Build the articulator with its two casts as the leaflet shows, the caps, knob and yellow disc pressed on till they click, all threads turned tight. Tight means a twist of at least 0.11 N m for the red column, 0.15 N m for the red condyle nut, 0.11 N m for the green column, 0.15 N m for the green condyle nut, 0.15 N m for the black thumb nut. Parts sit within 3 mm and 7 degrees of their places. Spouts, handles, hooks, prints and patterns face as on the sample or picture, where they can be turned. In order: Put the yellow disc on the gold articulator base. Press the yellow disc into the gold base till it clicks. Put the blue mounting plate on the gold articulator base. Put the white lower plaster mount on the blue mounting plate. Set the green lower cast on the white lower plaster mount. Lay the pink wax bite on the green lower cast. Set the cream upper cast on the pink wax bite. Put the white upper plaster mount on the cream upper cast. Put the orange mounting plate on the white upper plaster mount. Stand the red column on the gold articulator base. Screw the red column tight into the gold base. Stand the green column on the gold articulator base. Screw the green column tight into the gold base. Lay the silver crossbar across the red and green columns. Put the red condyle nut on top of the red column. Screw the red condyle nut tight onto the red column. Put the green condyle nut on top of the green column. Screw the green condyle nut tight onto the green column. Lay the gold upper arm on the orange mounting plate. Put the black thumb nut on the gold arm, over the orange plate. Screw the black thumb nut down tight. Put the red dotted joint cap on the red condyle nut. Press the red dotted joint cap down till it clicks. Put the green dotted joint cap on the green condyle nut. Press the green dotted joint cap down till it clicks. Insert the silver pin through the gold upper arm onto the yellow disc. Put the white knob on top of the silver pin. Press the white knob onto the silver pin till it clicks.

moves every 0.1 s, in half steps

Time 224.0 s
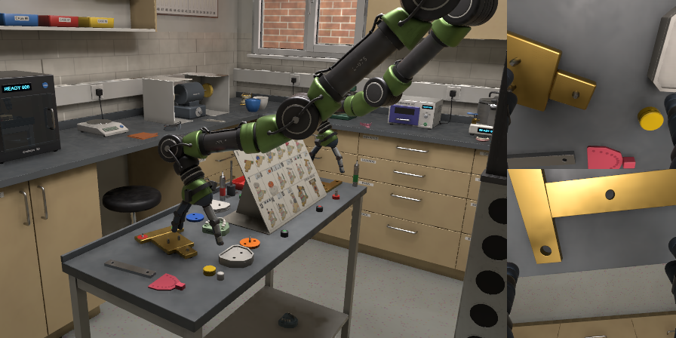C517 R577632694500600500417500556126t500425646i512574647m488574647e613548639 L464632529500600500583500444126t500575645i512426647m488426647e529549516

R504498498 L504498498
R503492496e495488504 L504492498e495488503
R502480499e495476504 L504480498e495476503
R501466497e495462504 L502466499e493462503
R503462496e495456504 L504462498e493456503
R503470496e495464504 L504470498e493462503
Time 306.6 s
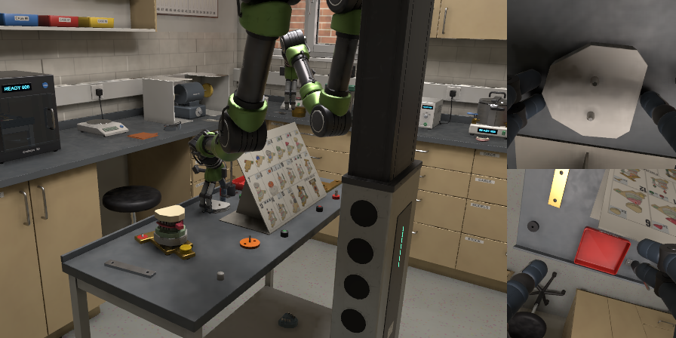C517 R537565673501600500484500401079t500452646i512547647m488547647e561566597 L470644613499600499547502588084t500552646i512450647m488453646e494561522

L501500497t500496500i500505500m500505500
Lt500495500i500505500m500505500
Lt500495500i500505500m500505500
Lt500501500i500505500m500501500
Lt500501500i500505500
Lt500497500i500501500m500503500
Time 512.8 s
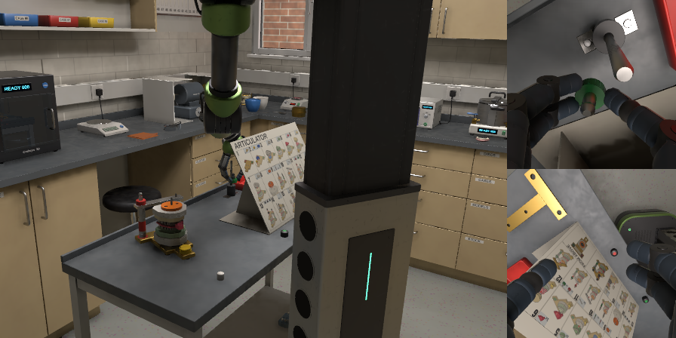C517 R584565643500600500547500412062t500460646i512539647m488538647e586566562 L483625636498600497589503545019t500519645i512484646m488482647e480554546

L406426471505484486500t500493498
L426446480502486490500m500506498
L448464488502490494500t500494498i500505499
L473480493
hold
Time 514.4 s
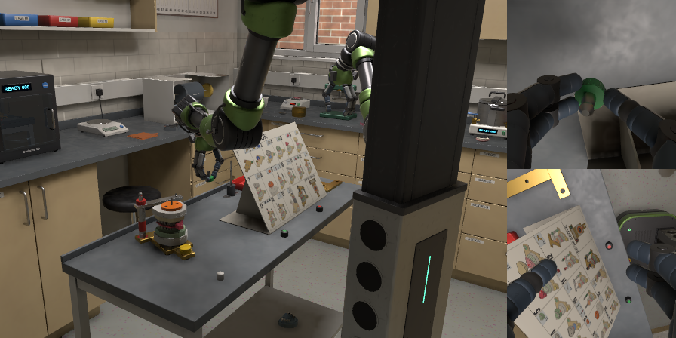C517 R574565640500600501567500426062t500460646i512539647m488538647e595566563 L466616602504600500570497572018t500518645i512483647m488482647e493557513

B462464571
B465467567
B468471559
B473476549
B480483536
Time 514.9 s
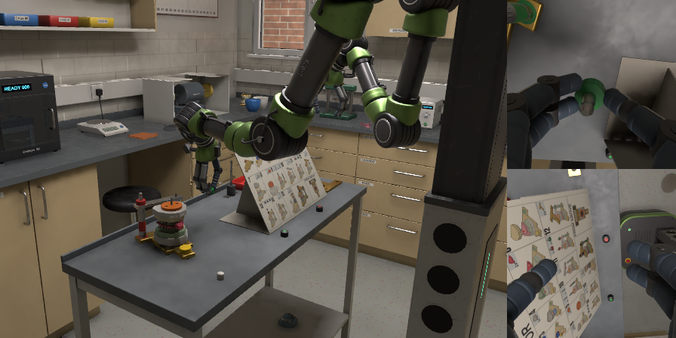C517 R565565637500600500583500444062t500460646i512539647m488538647e604566566 L469616574504600501551497586018t500518645i512483647m488482647e515557494

B488490522
B495496509
hold
hold
hold
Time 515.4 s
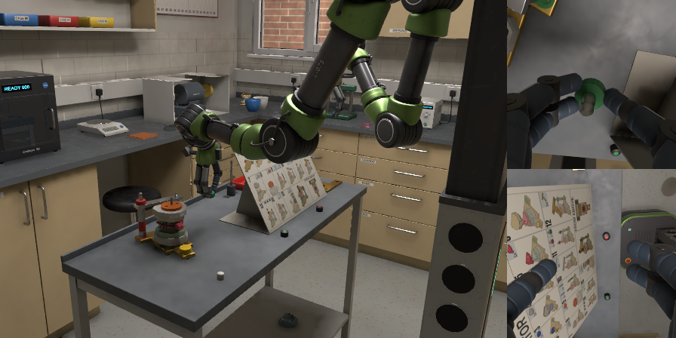C517 R562566636500600500585500448062t500460646i512539647m488538647e605566567 L469616569504600501547497588018t500518645i512483647m488482647e520557491

hold
hold
hold
hold
hold
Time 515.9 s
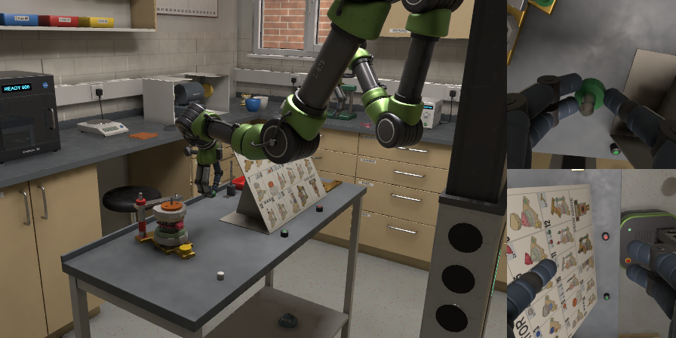C517 R563565635500600500585500448062t500460646i512539647m488538647e605566567 L470616569504600501548497588018t500518645i512483647m488482647e520557491

hold
hold
R501498497
R503498496
L496494497500494500500
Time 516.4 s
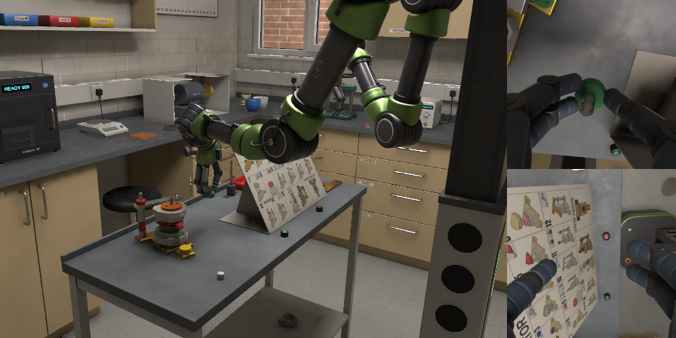C517 R563565636500600500585500448062t500460646i512539647m488538647e605566567 L470616569504600501547497588018t500518645i512483647m488482647e520557491

L486490498498484501500
L465478501497464504500
L445466501494444505500
L428458502492426506500
L418454503491416504500
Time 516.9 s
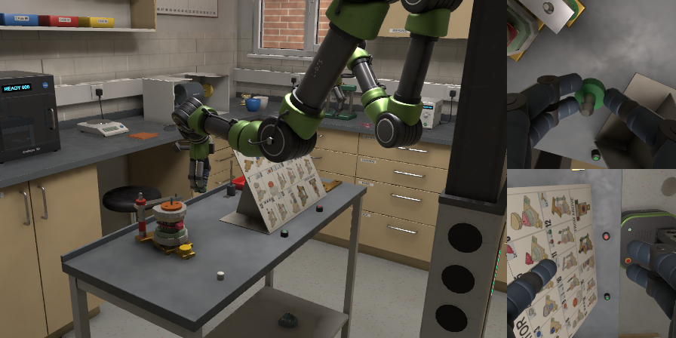C517 R563565636500600500585500448062t500460646i512539647m488538647e605566567 L461611570502600498520501598018t500518645i512483647m488482647e518556492

L418458503491416504500
L424466502490422502500
L442476503492436502500
L459486502495454503500
L478494499498472501500
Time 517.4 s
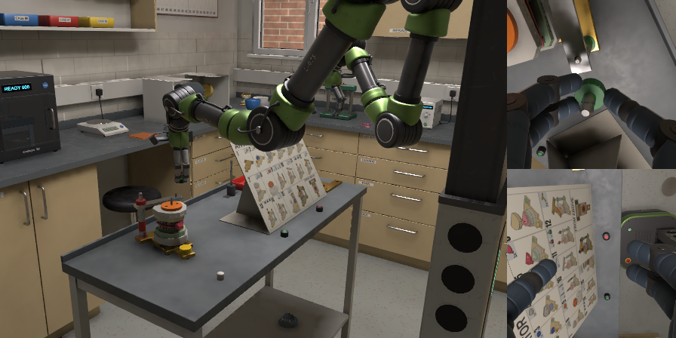C517 R563565636500600500585500448062t500460646i512539647m488538647e605566567 L447605570503600493471507595018t500518645i512483647m488482647e513551497

hold
L496498497
hold
hold
L503500496
L500502491497500499500
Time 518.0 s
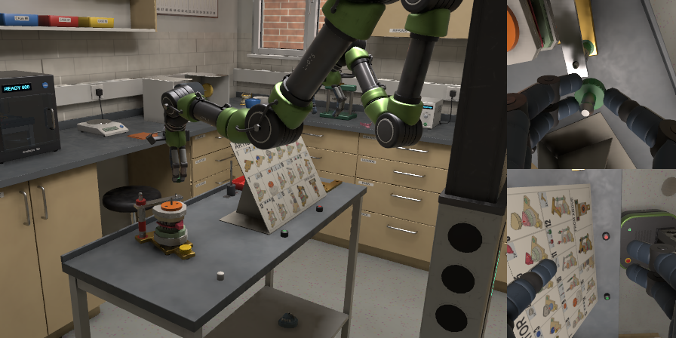C517 R563565635500600500585500448062t500460646i512539647m488538647e605566567 L445605571503600493463508592018t500518645i512483647m488482647e512551498

L499504483496500497500
L496510473496500495500
L496514469495502494500
L497516470
L499514478498500496500
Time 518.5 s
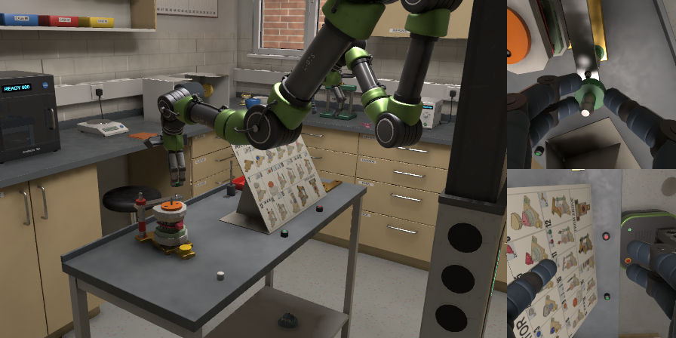C517 R563565636500600500585500448062t500460646i512539647m488538647e605566567 L444607566506599490464512592018t500518645i512483647m488482647e511551497

L500520487
L501524493499500498500
L503526496
L501524497
L501518497
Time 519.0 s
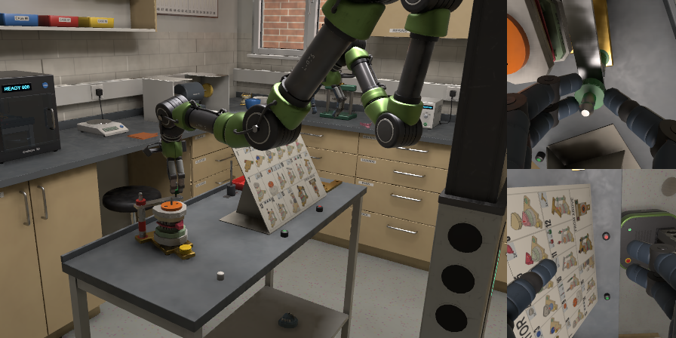C517 R563565636500600500585500448062t500460646i512539647m488538647e605566567 L444612565507599489464513592018t500518645i512483647m488482647e511551496

L501512497
hold
hold
hold
L502500499500522500500
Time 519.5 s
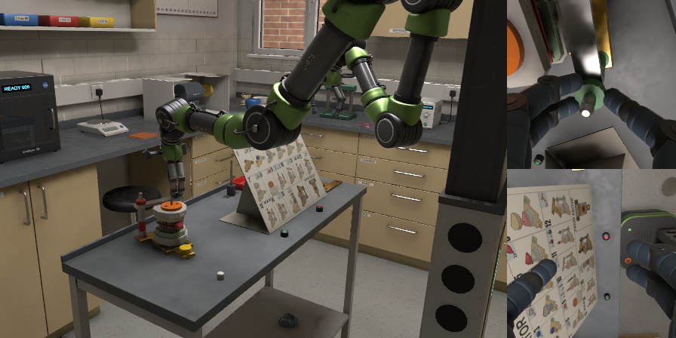C517 R563565636500600500585500448062t500460646i512539647m488538647e605566567 L444614565507599489464513592018t500518645i512484647m488482647e511551496

L502500499500548500500
L504500498500580500500
L504500498500604500500t500497499i500503499m500505499
L504500498502618499500t500496499
L504500498502624499500
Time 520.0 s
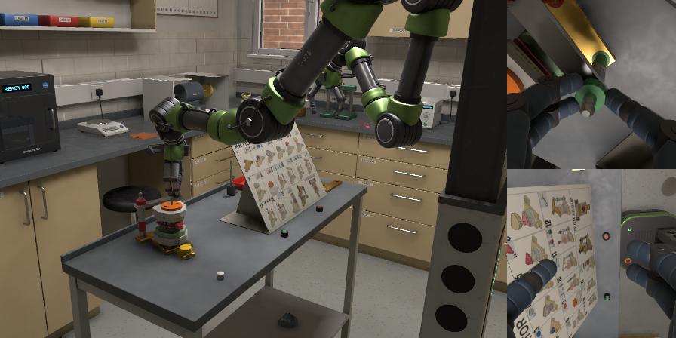C517 R563565636500600500585500448062t500460646i512539647m488538647e605566567 L444614565500599486519514597019t500519645i512484647m488483647e506547499

L505500497502626499500t500495498i500504498m500505498
L505500497502628499500t500494498
L505500497502628499500
L505498497499626498500
L505498496499626498500m500506498
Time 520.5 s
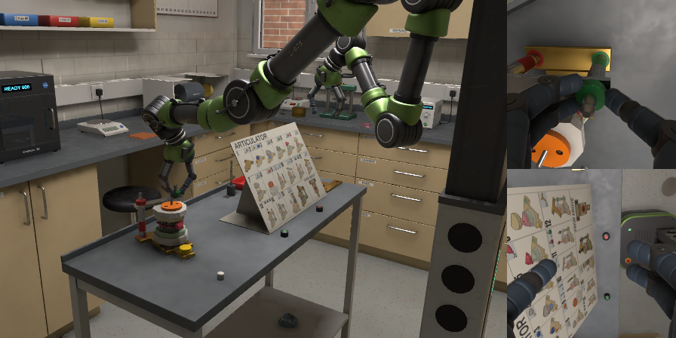C517 R563565636500600500585500448062t500460646i512539647m488538647e605566567 L445614565489599492590513542018t500519645i512484646m488483646e499537506

L504498494499622498500
L504498494500608500500
L505498496500586500500
L505498496500554500500
hold
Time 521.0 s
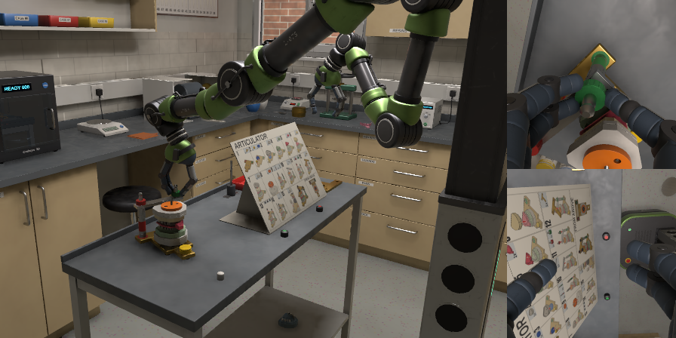C517 R563565636500600500585500448062t500460646i512539647m488538647e605566567 L445614565487599501595513472018t500519645i512484646m488483646e496529512

hold
L503498496500502500500
hold
hold
L502498495504488498500t500497499i500502499m500503499
L502498495506472499500t500501500i500501500m500501500
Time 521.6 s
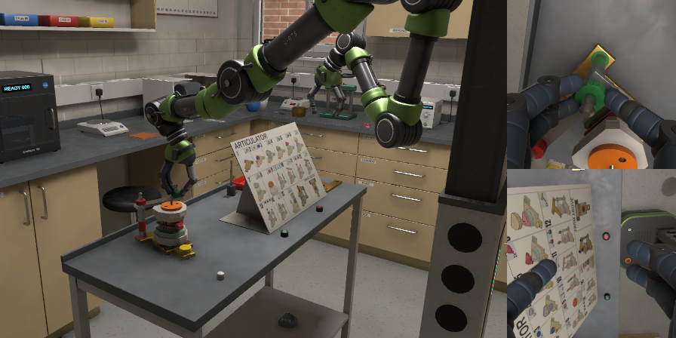C517 R563565636500600500585500448062t500460646i512539647m488538647e605566567 L445614565487599501595513470018t500519645i512484646m488483646e495529512

L502496495507440501500t500502500i500498500m500499500
L503496496504412503500t500503500i500497500m500497500
L502494499501392502500
L503492501501384502500
L501494502501380502500i500498500
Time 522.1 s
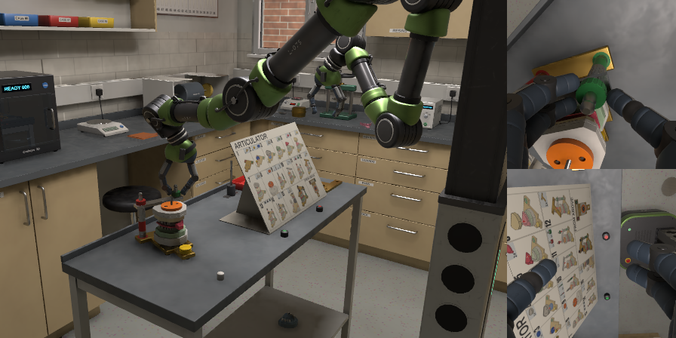C517 R563565635500600500585500448062t500460646i512539647m488538647e605566567 L445614565486599495594515530025t500522645i512481646m488480646e500538505

L502498499500378500500i500498500m500499500
L500500500502378499500i500498500
L499500498502382499500
L499500498503398501500
L499500498503418501500
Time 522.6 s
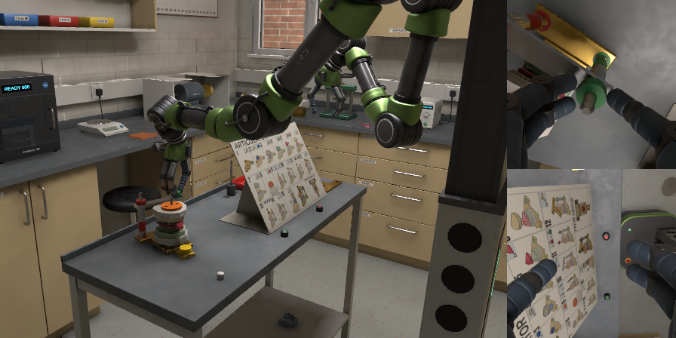C517 R563565636500600500585500448062t500460646i512539647m488538647e605566567 L445614565494599487545515588026t500522645i512479646m488479646e506546499

L502500499503450501500
L502500499500476500500
hold
hold
hold
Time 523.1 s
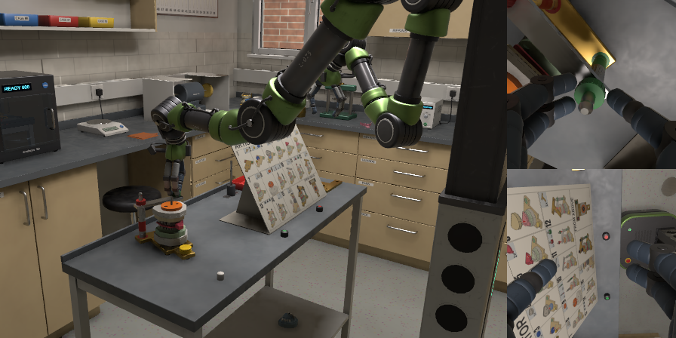C517 R563565636500600500585500448062t500460646i512539647m488538647e605566567 L445614565498599486517514598026t500522645i512479646m488479646e508548498

L503498496500514500500t500497500i500503500m500504500
L503498496500534500500t500496500i500504500
L505498496500574500500m500505500
L505498496500610500500t500500501i500501500m500501500
L504498494500634500500t500497499i500502499m500502499
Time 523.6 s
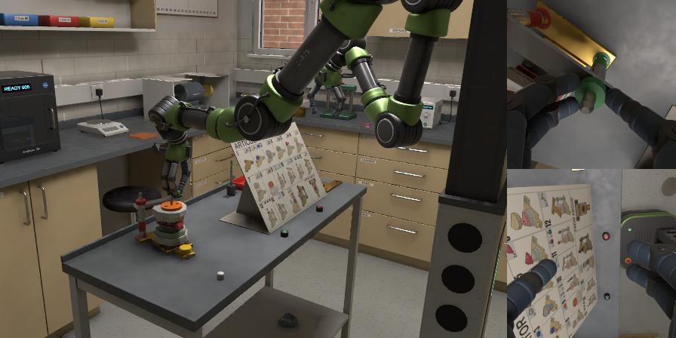C517 R563565635500600500585500448062t500460646i512539647m488538647e605566567 L445614565492599487550515585021t500520646i512481646m488482647e505546500

L504498494502644499500t500494498i500504499m500503499
L504498494501646497500
L504498494501646497500t500493498i500504499m500504499
L504496494499646498500
L501496493499648498500
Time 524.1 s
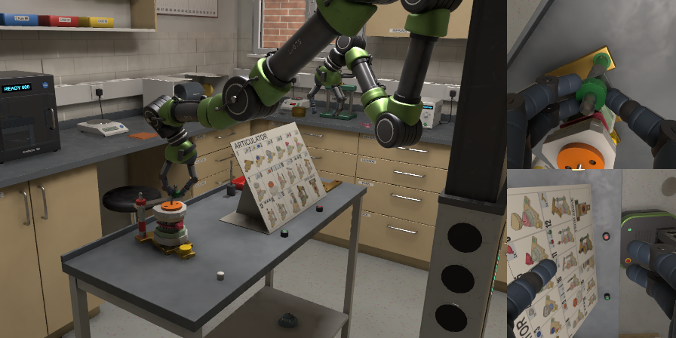C517 R563565636500600500585500448062t500460646i512539647m488538647e605566567 L445614564485599501599515498019t500519645i512483646m488484646e498536507

L501496493499648498500
L501496493499648498500
L499496494500648500500
L499496494500648500500
L497498495498648501500
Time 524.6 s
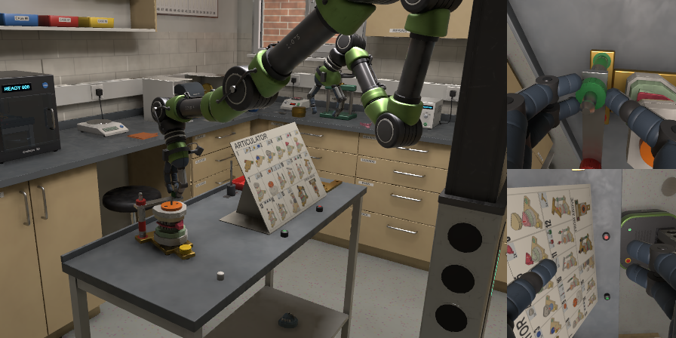C517 R563565636500600500585500448062t500460646i512539647m488538647e605566567 L445614564494599514544515411019t500519645i512483646m488484646e499533512

L498498496498648501500
L498498496498648501500
L498498496498648501500
L497496499498648501500
L497496499499648503500
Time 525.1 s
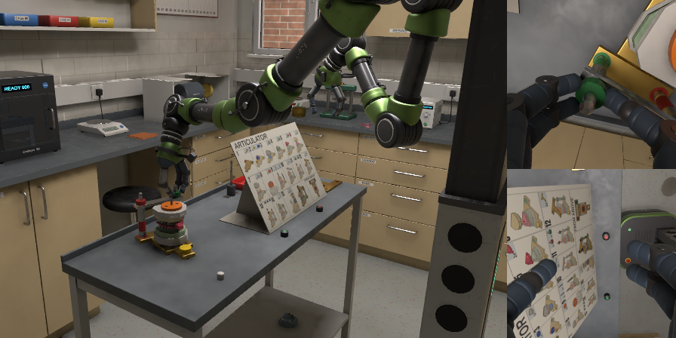C517 R563565636500600500585500448062t500460646i512539647m488538647e605566567 L444614564509599512442515420019t500519645i512483646m488484646e507542508

L500498500501648502500
L500498500501648502500
L500498500501646502500
L501498502501642502500
L501498502501626502500
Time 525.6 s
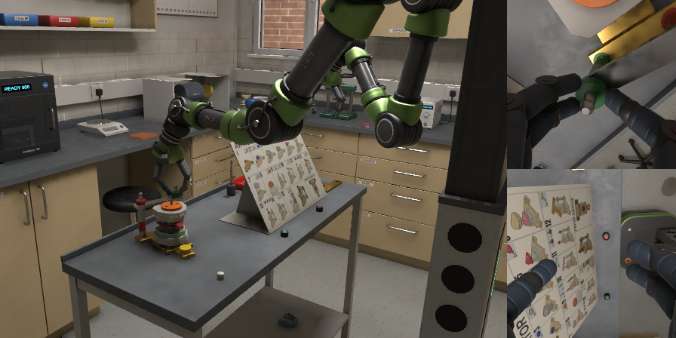C517 R563565635500600500585500448062t500460646i512539647m488538647e605566567 L444614564515599499401515504019t500519645i512483646m488484646e512550500

L500498500502600504500
L500496500502564504500
hold
L501498497
hold
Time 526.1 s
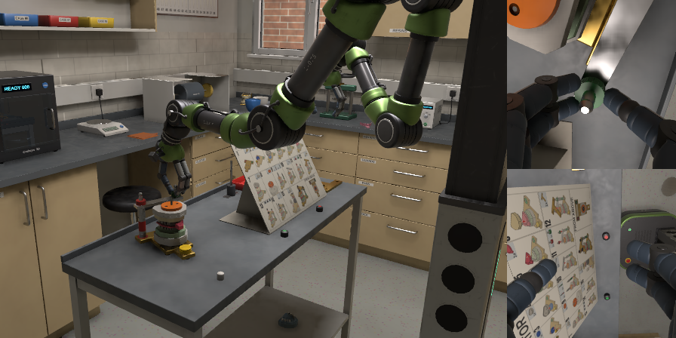C517 R563565635500600500585500448062t500460646i512539647m488538647e605566567 L444614565511599492419514556019t500518645i512482646m488483646e513551498

hold
hold
L501498497500486500500t500497499i500502499m500502499
L500498496500466500500t500501500i500501500m500501500
L502498495499426498500t500502500i500498500m500499500
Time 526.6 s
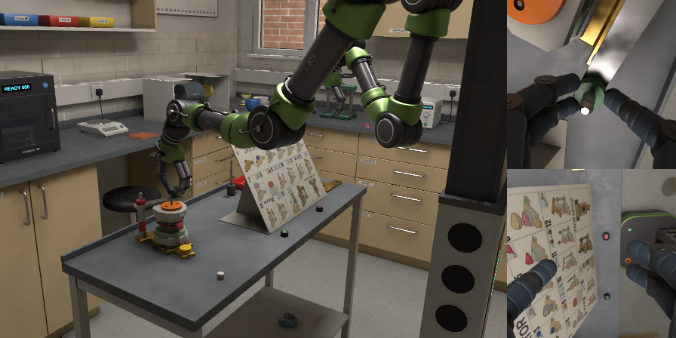C517 R563565636500600500585500448062t500460646i512539647m488538647e605566567 L444614565512599493413514547020t500519645i512482646m488482646e513551498

L502498495499390498500t500503500i500497500m500497500
L501498493500366500500
L499496494501356502500
L499496494499352503500
L502494495499352503500
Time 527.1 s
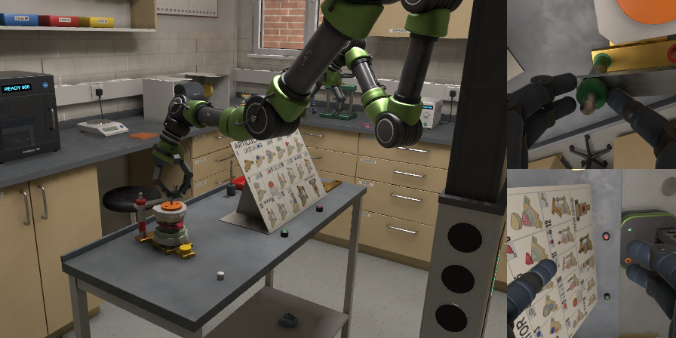C517 R563565636500600500585500448062t500460646i512539647m488538647e605566567 L444614564513599507413515453025t500522645i512479646m488480646e511547504

L502496495498352501500
L504496494498354501500
L502496495498354501500
L505496496498352501500
L505496496498352501500
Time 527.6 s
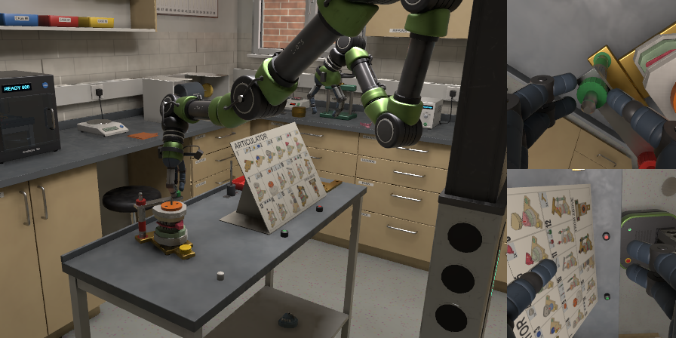C517 R563565636500600500585500448062t500460646i512539647m488538647e605566567 L445614564500599515501515401026t500522645i512479646m488479646e503537511

L505496496499352498500
L505496496499352498500
L505496497499352498500
L505496497499354498500
L504498498500354500500
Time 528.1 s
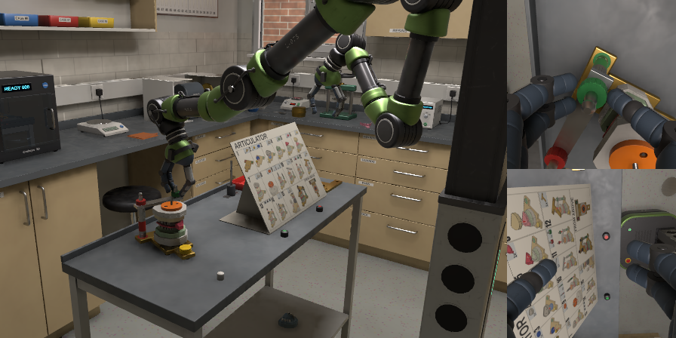C517 R563565636500600500585500448062t500460646i512539647m488538647e605566567 L445614564487599507588515455026t500522645i512479646m488479646e497532511

L504498498500352500500
L504500498502352499500m500499500
L502498499502352499500
L503500501502352499500
L501500502502352499500
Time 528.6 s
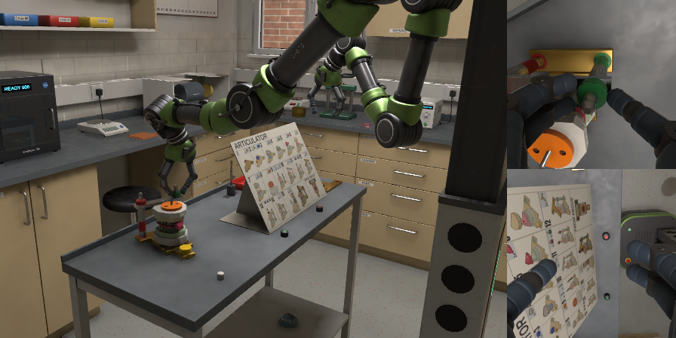C517 R563565635500600500585500448062t500460646i512539647m488538647e605566567 L445614565487599491581515557026t500522645i512479646m488479646e501541504

L500500500502356499500
L500500500502374499500t500501500
L502498499502400499500i500499500
L502498499502438499500
hold
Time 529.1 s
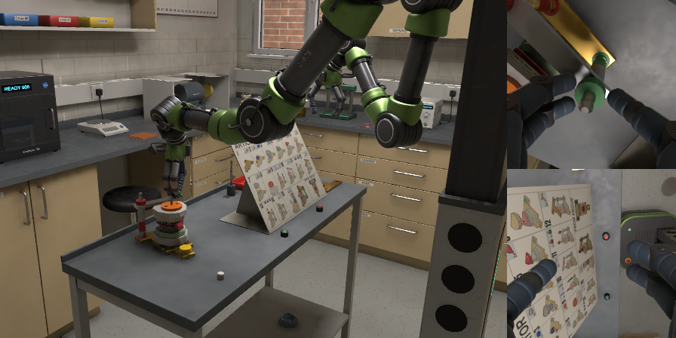C517 R563565635500600500585500448062t500460646i512539647m488538647e605566567 L445614565498599486519514597027t500523645i512478646m488479646e507548498

hold
L501500497501498502500
hold
hold
hold
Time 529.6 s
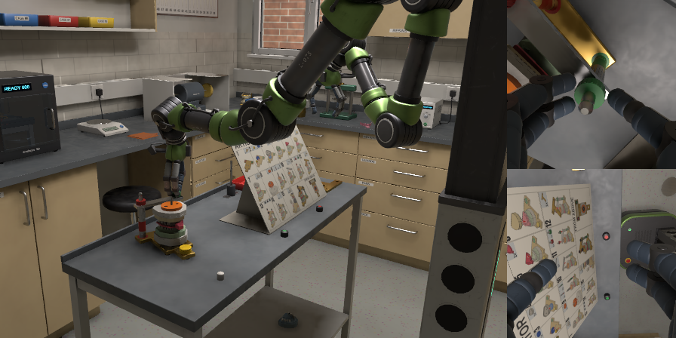C517 R563565636500600500585500448062t500460646i512539647m488538647e605566567 L445614565497599486517514598028t500523645i512478646m488479646e508548498

L503498496500514500500t500495500i500504500m500505500
L503498496500534500500
L503498496500574500500i500504500
L505498496500610500500t500499500i500499500m500501500
L504498494500634500500t500496498i500501499m500502499
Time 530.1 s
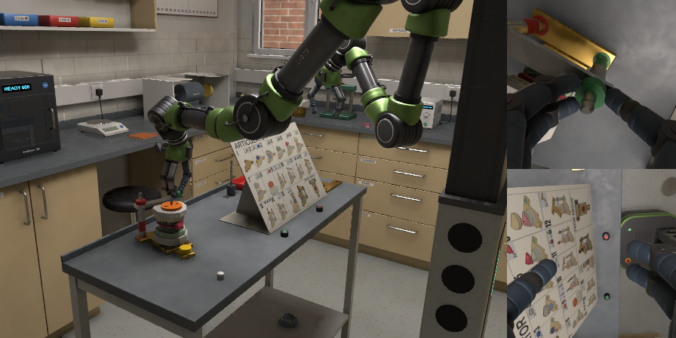C517 R563565636500600500585500448062t500460646i512539647m488538647e605566567 L445614565491599488558515580021t500520646i512481646m488482647e505546500

L504498494499644498500t500494498i500503499m500503499
L504498494499646498500
L504496494501646497500t500494498i500504499m500504499
L501496493501648497500t500494498i500503500
L501496493499648498500
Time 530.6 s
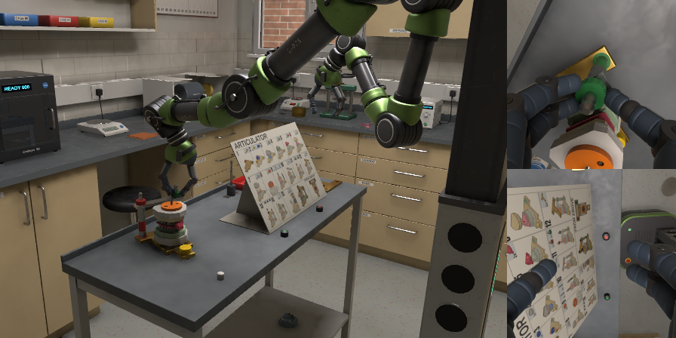C517 R563565636500600500585500448062t500460646i512539647m488538647e605566567 L445614564485599503598515487019t500519645i512483646m488483646e498536507

L501496493497648499500i500502500
L499496494498648501500i500502499
L499496494498648501500
L497496495498648501500
L497496495498648501500
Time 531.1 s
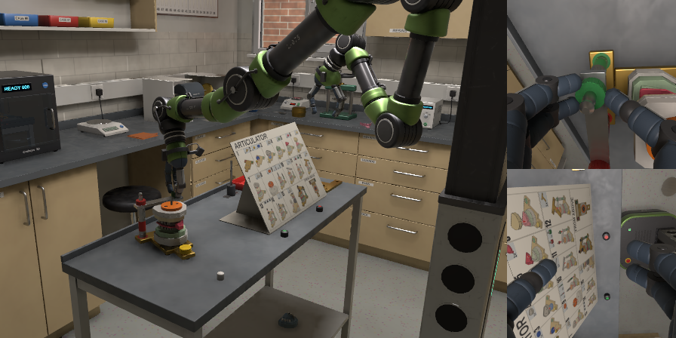C517 R563565636500600500585500448062t500460646i512539647m488538647e605566567 L445614564496599514534515407019t500519645i512483646m488483646e499532512

L496498497498648501500
L496498497499648503500
L496498497499648503500
L497496499499650503500
L498496501499650503500
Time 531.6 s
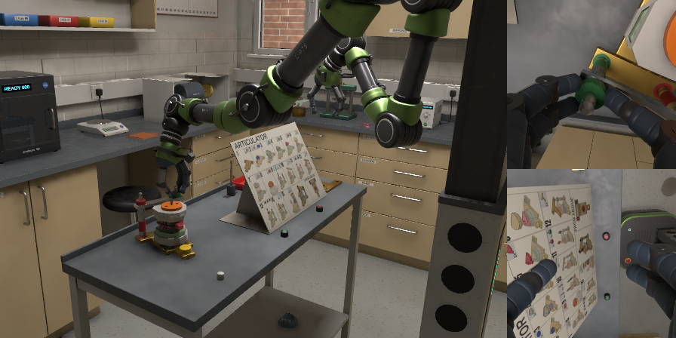C517 R563565636500600500585500448062t500460646i512539647m488538647e605566567 L444614564511599510434515426019t500519645i512483646m488483646e507541508

L498496501502650504500
L499498503502648504500
L499498503504648503500
L500498504504646503500
L500498504504628503500
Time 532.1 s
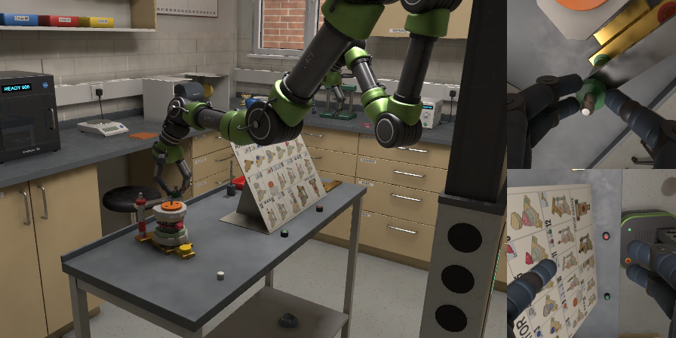C517 R563565635500600500585500448062t500460646i512539647m488538647e605566567 L444614564515599495404516523019t500519645i512484645m488483646e512549501

L501498502504602503500i500501500
L501496502504562503500
L501496502504532503500t500495499m500503499
Lt500496499i500499500m500502499
L502498499i500501500m500503499
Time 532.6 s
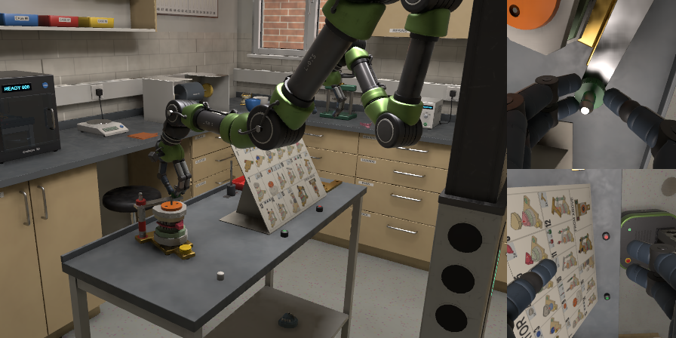C517 R563565635500600500585500448062t500460646i512539647m488538647e605566567 L444614565511599491419514557019t500519645i512482646m488482647e513551498

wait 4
L504498498
hold
hold
L504498498500484500500t500497499m500503499
L503498496500464500500t500499500i500501500m500501500
L503498496499426498500t500501500i500499500m500499500
